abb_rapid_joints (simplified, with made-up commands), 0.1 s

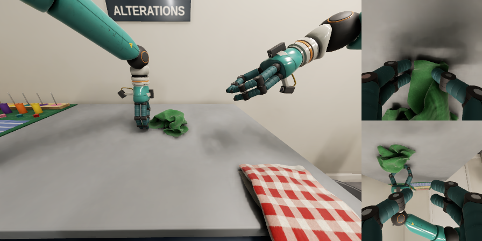R joints 66 69 -45 91 130 -61 -160, 523 -147 928, 1 84 -54, -100 0 0, 26, tips 0 -22 145, 12 21 147, -12 20 147. L joints 111 30 -120 47 -52 63 29, 628 143 777, -4 0 -100, 100 1 -4, 29, tips 0 23 145, 12 -23 147, -12 -24 147. Torso joints 430. Base. Head 0 26. Camera 194 0 997, 90 0 -43, 0 -100 0
T_ROB_R: MoveAbsJ [66.5,68.7,-45.0,91.4,130.5,-61.2,-159.7], v10, fine, tool0;
T_ROB_R: g_MoveTo 25.6;
T_ROB_R: Set_thumb [0.0,-21.9,145.4];
T_ROB_R: Set_index [11.5,21.2,146.9];
T_ROB_R: Set_middle [-11.5,20.5,146.6];
T_ROB_L: MoveAbsJ [110.8,30.5,-120.1,47.4,-51.6,63.1,29.1], v10, fine, tool0;
T_ROB_L: g_MoveTo 29.0;
T_ROB_L: Set_thumb [0.0,22.8,144.8];
T_ROB_L: Set_index [11.5,-22.9,146.8];
T_ROB_L: Set_middle [-11.5,-23.6,146.6];
Set_torso [430.4];
Set_base [0.0,0.0,0.0];
Set_head [0.1,25.8];

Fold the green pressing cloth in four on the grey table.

T_ROB_R: MoveAbsJ [66.6,68.8,-45.0,91.4,130.5,-61.2,-159.7], v10, fine, tool0;
T_ROB_R: g_MoveTo 25.8;
T_ROB_R: Set_thumb [0.0,-22.2,145.5];
T_ROB_R: Set_index [11.5,21.0,147.0];
T_ROB_R: Set_middle [-11.5,21.5,146.5];
T_ROB_L: MoveAbsJ [110.4,30.2,-120.1,46.9,-51.4,63.5,28.7], v30, fine, tool0;
T_ROB_L: g_MoveTo 17.8;
T_ROB_L: Set_thumb [0.0,14.8,142.8];
T_ROB_L: Set_index [11.5,-15.9,144.8];
T_ROB_L: Set_middle [-11.5,-16.6,144.6];
Set_head [0.1,25.7];
